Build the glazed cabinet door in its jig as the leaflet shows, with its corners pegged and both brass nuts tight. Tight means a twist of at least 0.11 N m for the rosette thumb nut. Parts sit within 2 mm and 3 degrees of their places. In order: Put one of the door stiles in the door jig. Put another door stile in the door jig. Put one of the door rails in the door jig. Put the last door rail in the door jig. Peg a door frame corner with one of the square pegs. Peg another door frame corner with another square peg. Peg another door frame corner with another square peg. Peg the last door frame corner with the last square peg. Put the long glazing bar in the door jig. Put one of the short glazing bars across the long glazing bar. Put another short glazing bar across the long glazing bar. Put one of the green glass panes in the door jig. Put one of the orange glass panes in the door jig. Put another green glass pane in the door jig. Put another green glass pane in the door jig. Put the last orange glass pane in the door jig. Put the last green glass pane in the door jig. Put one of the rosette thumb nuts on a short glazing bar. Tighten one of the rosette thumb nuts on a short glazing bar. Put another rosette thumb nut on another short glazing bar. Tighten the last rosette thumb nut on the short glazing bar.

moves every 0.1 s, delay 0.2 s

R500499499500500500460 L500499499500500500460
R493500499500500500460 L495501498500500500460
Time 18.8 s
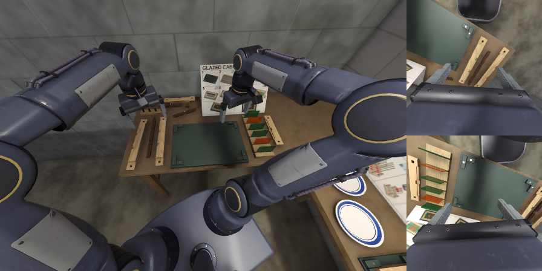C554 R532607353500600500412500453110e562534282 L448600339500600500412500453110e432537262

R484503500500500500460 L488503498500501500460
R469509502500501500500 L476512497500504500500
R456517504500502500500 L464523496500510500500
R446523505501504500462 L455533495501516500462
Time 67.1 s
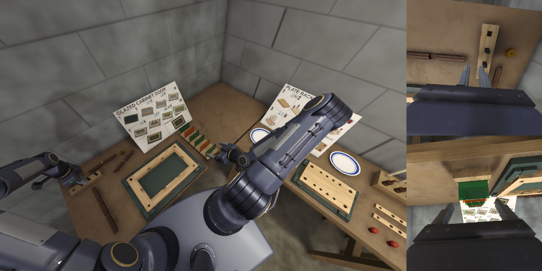C554 R515673351442557558430500429098e590573324 L336682306501600500429500571020e374576256

hold
hold
hold
L501507499
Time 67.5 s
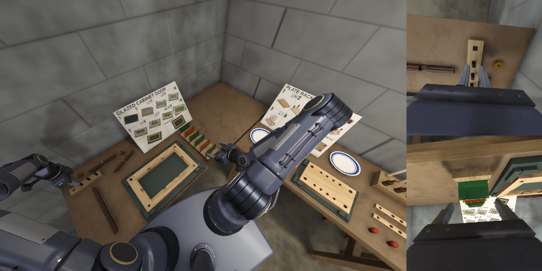C554 R515673351442557558430500429098e590573324 L332683305500600501429500571020e373579256

L500515499
L500515499
L500510500
L501504500
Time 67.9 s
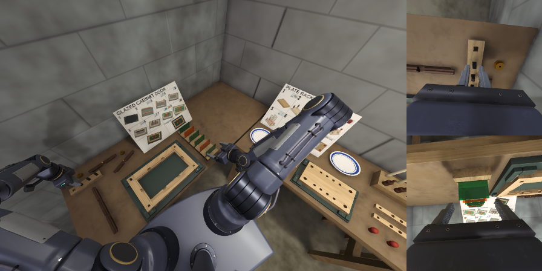C554 R515673351442557558430500429098e590573324 L332687305500600501429500571020e372582257

hold
L501499499
L501499499500500500480
hold
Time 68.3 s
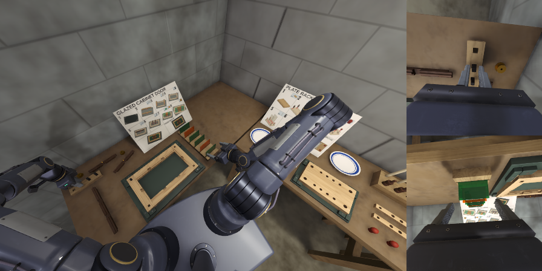C554 R515673351442557558430500429098e590573324 L332689305500600501429500571020e372582257

hold
hold
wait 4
L500496499
L500493499
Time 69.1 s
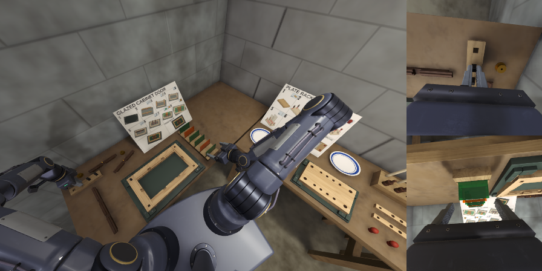C554 R515673351442557558430500429098e590573324 L332689305500600500429500571009e372582257

L500490499
L503488499
L513488496500501500500
L526489493500503500500
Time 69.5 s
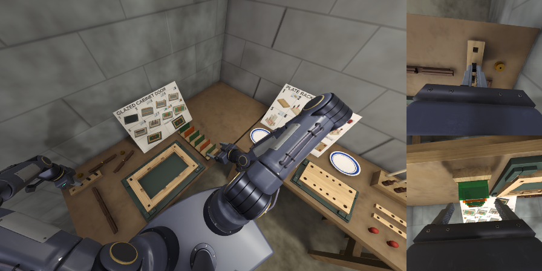C554 R515673351442557558430500429098e590573324 L332686305500600501429500571009e372580257

L541489488500508500500
L555490485500515500500
L562491483500525500500
L564492482500532499500
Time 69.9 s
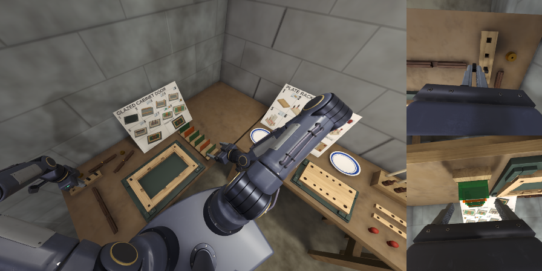C554 R515673351442557558430500429098e590573324 L348682301500600501438499579009e378568253

L564493482499536499500
L564494482499538500500
L563495483500538500500
L565495482500539499500
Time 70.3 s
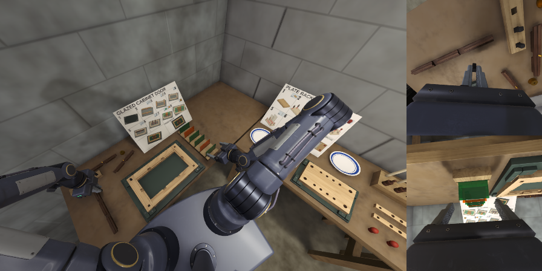C554 R515673351442557558430500429098e590573324 L378679293499600500491500600009e385557248

L564495481500539499500
L563496482500538500500
L564497482500535500500
L562499482499531499500
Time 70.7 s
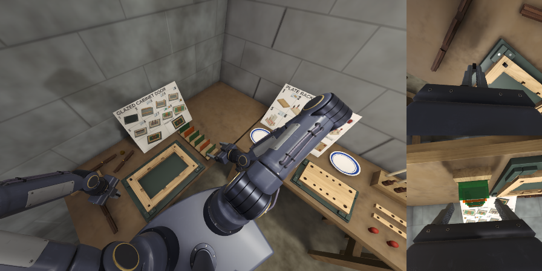C554 R515673351442557558430500429098e590573324 L402677287500600501540500592009e392550249

L558501483499523499500
L553504485500515499500e517500530
L537507489500507500500e513504529
L524509492
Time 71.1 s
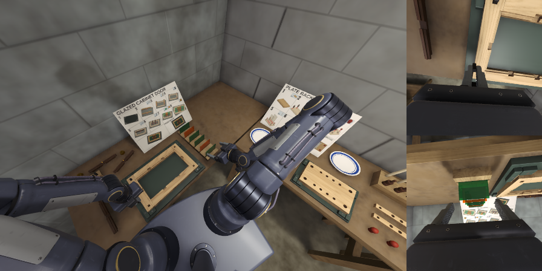C554 R515673351442557558430500429098e590573324 L428678279500600500570500571009e400548258

L510506496
R500499499 L503503498
L500500499
hold
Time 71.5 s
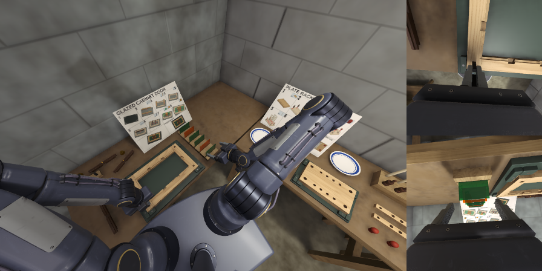C554 R515673351442557558430500429098e590572324 L433680278500600500571500571009e402550266

hold
L499502499
L499505499
L499506499
L500505499
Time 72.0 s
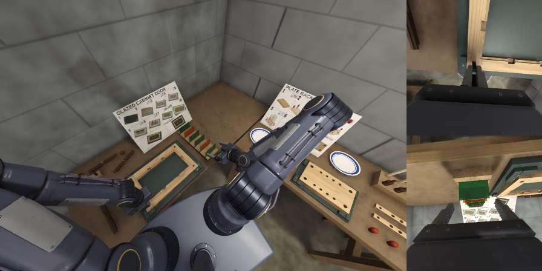C554 R515673351442557558430500429098e590572324 L432680278500600500571500571009e402551267

L500505498
L500506498
L500507499
L500506499
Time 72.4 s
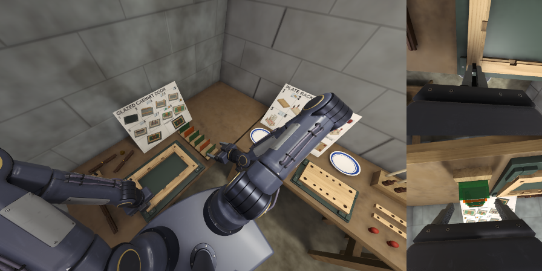C554 R515673351442557558430500429098e590572324 L432683278500600500571500571009e401553270

L500505499
L500505499
L500506499
L500505499
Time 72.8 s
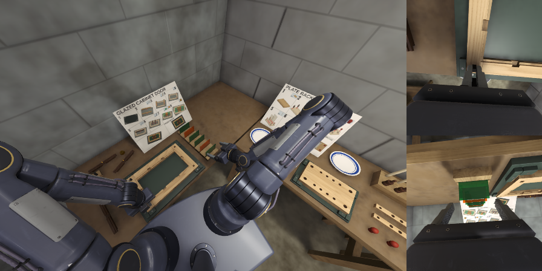C554 R515673351442557558430500429098e590572324 L432686278500600500571500571009e400556272

Le501502503
hold
hold
hold
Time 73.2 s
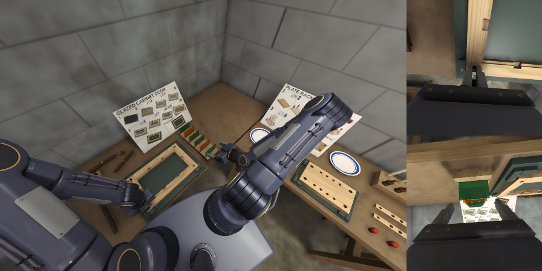C554 R515673351442557558430500429098e590572324 L432687278500600500571500571009e400557274

L500500499
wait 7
L500500499500500500511
hold
hold
hold
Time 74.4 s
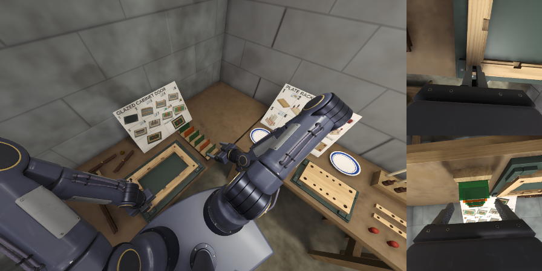C554 R515672351442557558430500429098e590572324 L432687278500600500571500571013e400557274

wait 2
L500499499
L500496499
L500492499
L499488499
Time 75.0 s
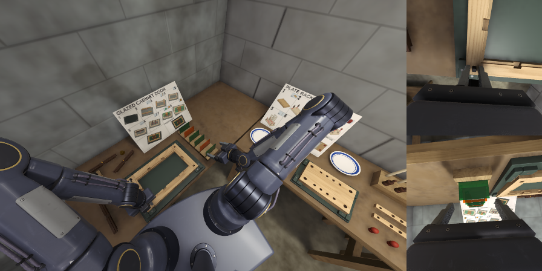C554 R515672351442557558430500429098e590572324 L433686278500600500571500571020e401556273

L497487500
L487489504501499500500
L473491509500497500500
L454494515500489500500
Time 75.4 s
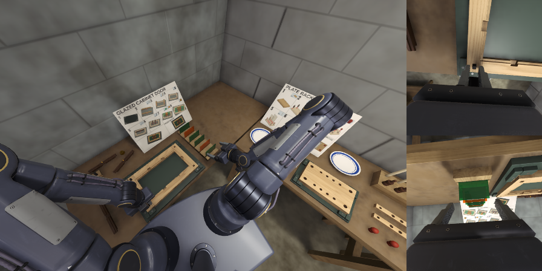C554 R515672351442557558430500429098e590572324 L430681279500600500571500571020e402551267

L441496521500480500500
L436499522500470500500
L435500522500462500500
L437500522501460500500
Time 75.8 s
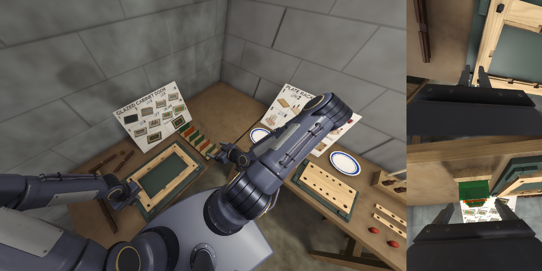C554 R515672351442557558430500429098e590572324 L408680287500600500548500588020e393551255

L436500522501458500500
L439501522500459500500
L438501522500459501500
L437502523500459501500
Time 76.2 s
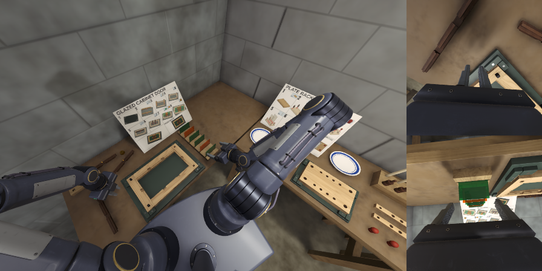C554 R515672351442557558430500429098e590572324 L381680297501600500490500600020e386557252

L437502523500461500500
L437503523500467500500
L438503521500475501500
L451504517501487501500
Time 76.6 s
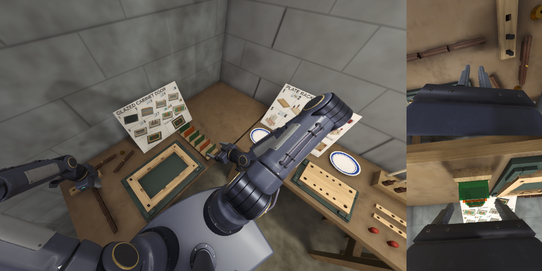C554 R515672351442557558430500429098e590572324 L358681305501600500443501582020e380567257

L466505512501495501500
L482503506
hold
hold
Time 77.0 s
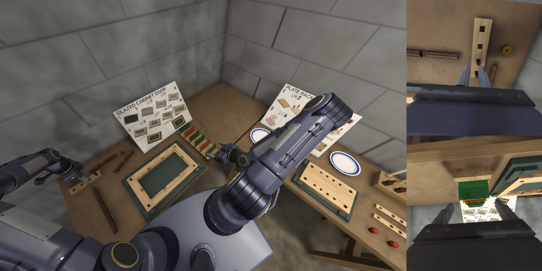C554 R515672351442557558430500429098e590572324 L339683312501600500429500570020e376577261

hold
L500507500
L500515500
L500515499
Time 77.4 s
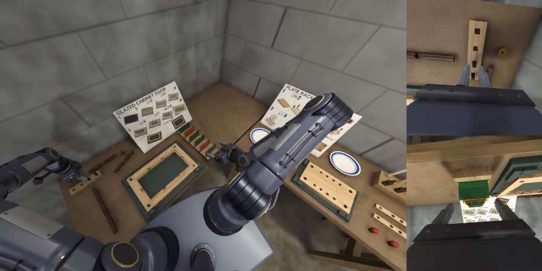C554 R515672351442557558430500429098e590572324 L339684312500600501429500571020e375578261

L501510499
hold
L501501499
hold
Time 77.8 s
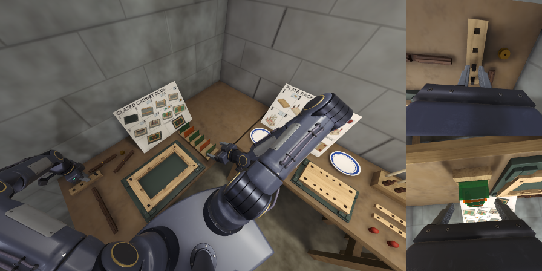C554 R515672351442557558430500429098e590572324 L339689312500600501429500571020e375581262

L501500499500500500480
hold
hold
hold
hold
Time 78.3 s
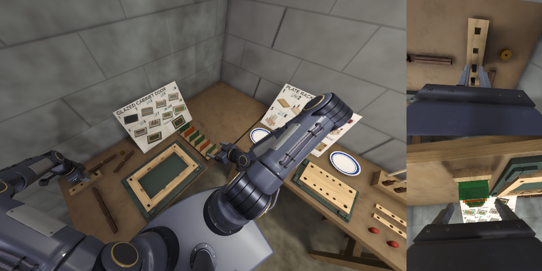C554 R515672351442557558430500429098e590572324 L339689312500600500429500571009e375581262

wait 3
L500496500
L500493500
L500490499
L501487499
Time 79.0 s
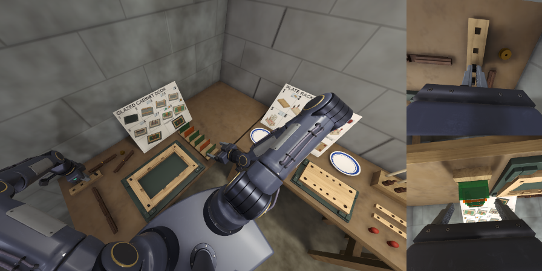C554 R515672351442557558430500429098e590572324 L339688312500600500429500571009e375580262

L505481501
L512477504
L526480510
L540489517
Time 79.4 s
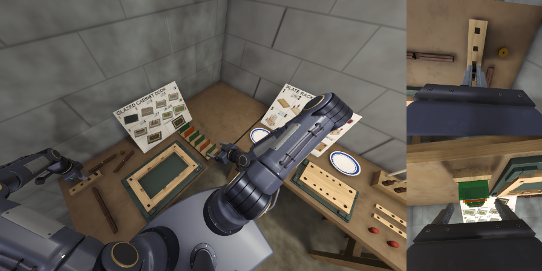C554 R515672351442557558430500429098e590572324 L340682313500600501429499571009e377575261

L551495522
L558497525
L560499525
L560500525
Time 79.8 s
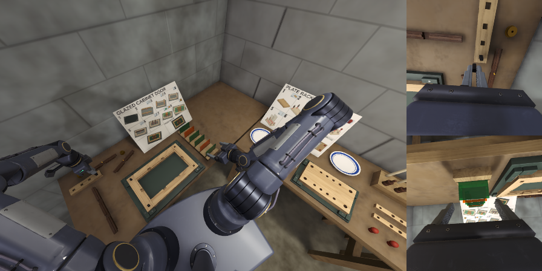C554 R515672351442557558430500429098e590572324 L361678322500600501429499571009e385568267

L560500525
L561499526
L561499526
L559499525
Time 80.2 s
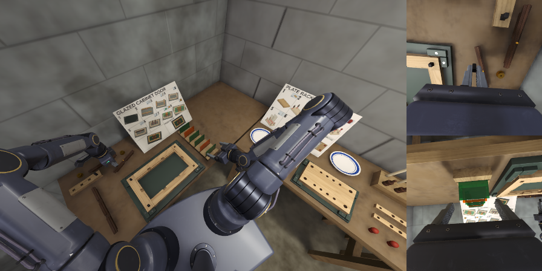C554 R515672351442557558430500429098e590572324 L387678333500600500429500571009e395565277

L559499525
L561499526
L561500526
L560500525
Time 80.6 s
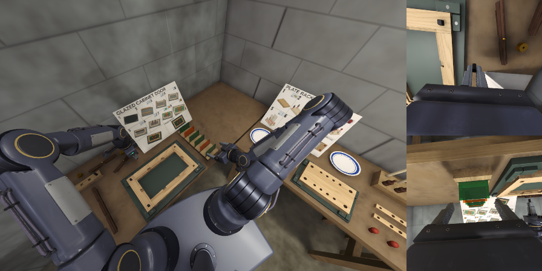C554 R515672351442557558430500429098e590572323 L408678343500600500429500571009e408565287

L558499525
L558499525
L554500522
L548501519
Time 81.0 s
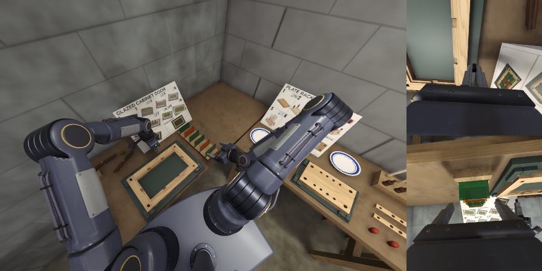C554 R515672351442557558430500429098e590572323 L434678355500600500429500571009e423569297

L536503515
L521505509
L509504504
L503501500
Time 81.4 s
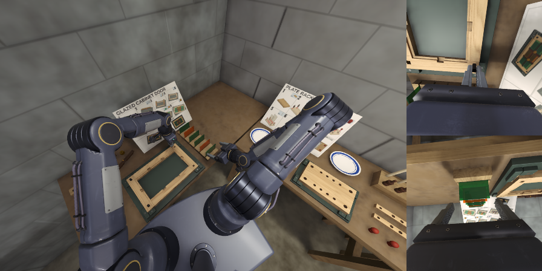C554 R515672351442557558430500429098e589572323 L452679362500600500429500571009e432574302

hold
hold
hold
hold
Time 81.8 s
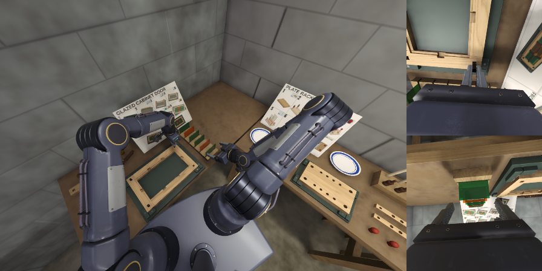C554 R515672351442557558430500429098e590572323 L454680363500600500429500571009e433575303

hold
L498499498
hold
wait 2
L500500499
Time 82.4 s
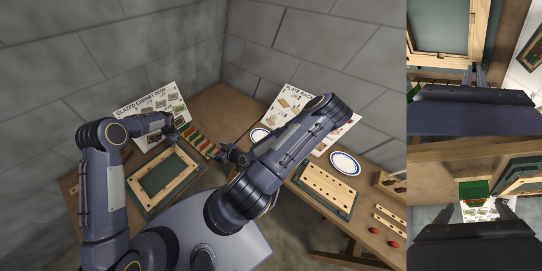C554 R515672351442557558430500429098e590572323 L453680363500600500429500571009e433574303

L500502499
L500504499500500499500
L500505499
L500505499
L500505498
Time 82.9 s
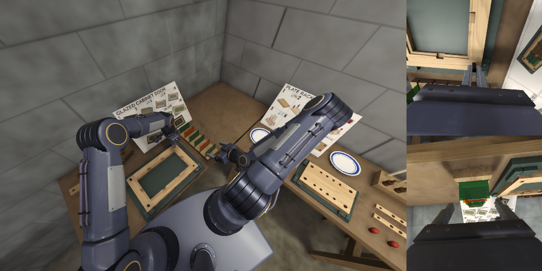C554 R515672351442557558430500429098e590572323 L453682363501600500429500571009e433576303

L500505498
L499506499
L499505499
L499505499
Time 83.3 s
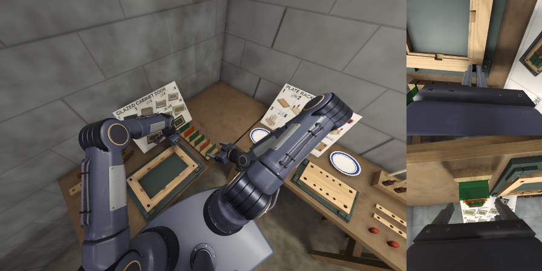C554 R515672351442557558430500429098e590572323 L453685363501600500429500571009e433577304

L500505498
L500505499
L500504499
hold
